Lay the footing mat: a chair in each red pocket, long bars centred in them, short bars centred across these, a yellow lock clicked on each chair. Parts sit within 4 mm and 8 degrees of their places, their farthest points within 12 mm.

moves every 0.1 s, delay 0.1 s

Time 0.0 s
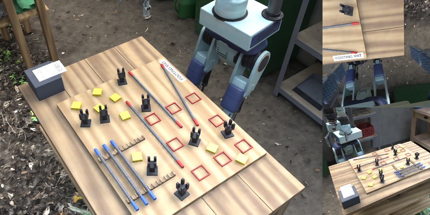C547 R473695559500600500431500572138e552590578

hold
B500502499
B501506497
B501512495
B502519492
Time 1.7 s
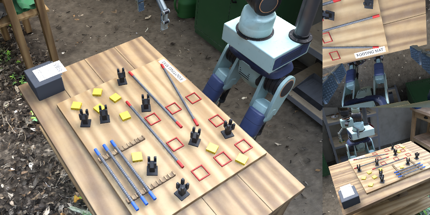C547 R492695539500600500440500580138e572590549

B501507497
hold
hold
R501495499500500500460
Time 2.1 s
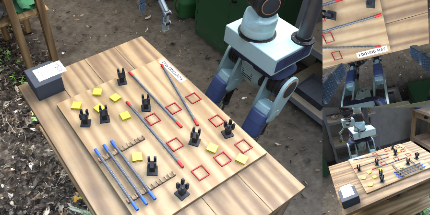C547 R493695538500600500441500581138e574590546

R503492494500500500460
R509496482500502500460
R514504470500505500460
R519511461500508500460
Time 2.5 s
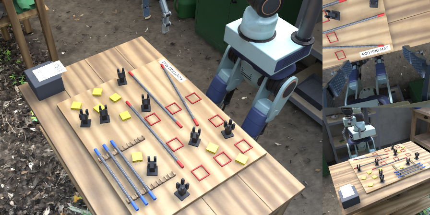C547 R496694532500600499443500582108e576590546

R522516457500511500460
R522518455500514500466
R522518455499516500500
R522518456499516500500
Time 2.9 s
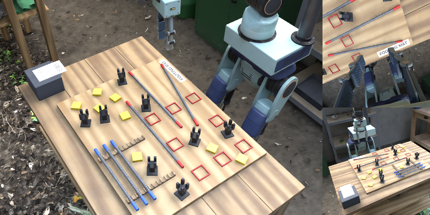C547 R506701514500600500459500591052e578590544

R523519455499516500500
R522520455499516500500
R522519456499515500500
R522519455499515500500
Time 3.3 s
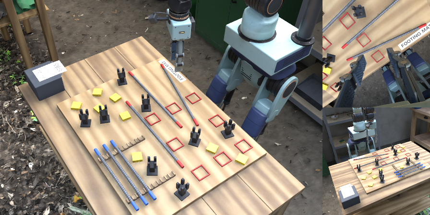C547 R516709495500600500482500598052e576590539

R522518455500516500500
R522519455499516500500
R522519456499516500500
R522518456499516500500
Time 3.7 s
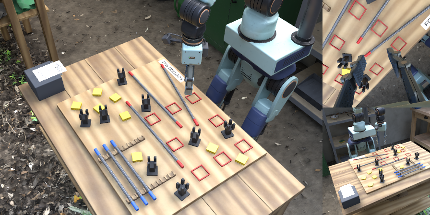C547 R526718475500600500505500600053e572593529

R522518456499516500500
R521519456499515500500
R521519457499515500500
R521521458499515500500
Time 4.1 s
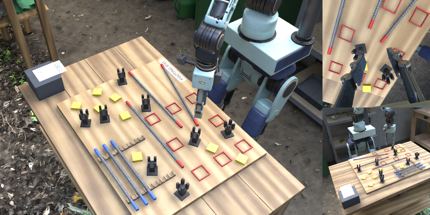C547 R536726456500600501528499596053e570598516

R519523462499513500500
R516524468499509500500
R512523475499506500500
R508521485
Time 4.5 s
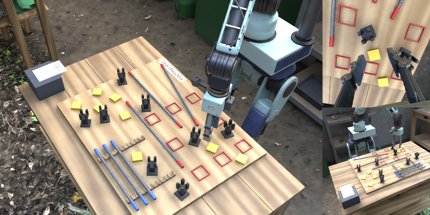C547 R544736441500600501544499590053e570606501

R505519491499501500500
R502514496
R501509499
R500504500
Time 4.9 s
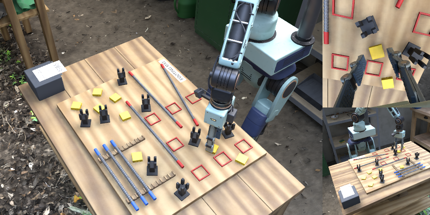C547 R546743437500600500546500589053e570611495

hold
hold
R500508501
R500516502
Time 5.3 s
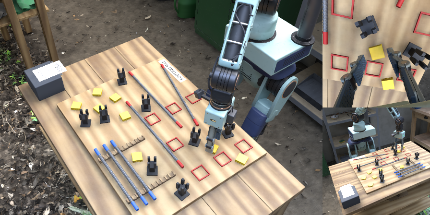C547 R546744437500600500546500589053e570611495

R500518501
R500513500
R500507500
hold
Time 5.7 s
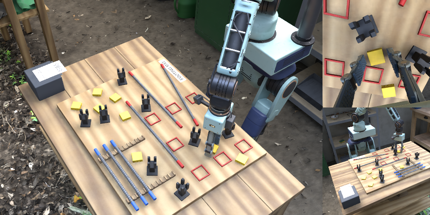C547 R546751438500600500546500589053e568615492

hold
R500500500500500500460
R500500500500500500460
R500500500500500500460
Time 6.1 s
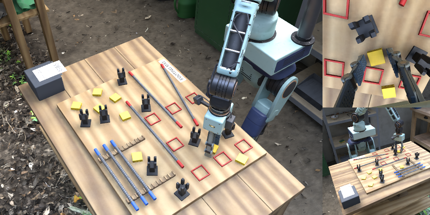C547 R546751438500600500546500589047e568615491

R500500500500500500460
hold
hold
hold
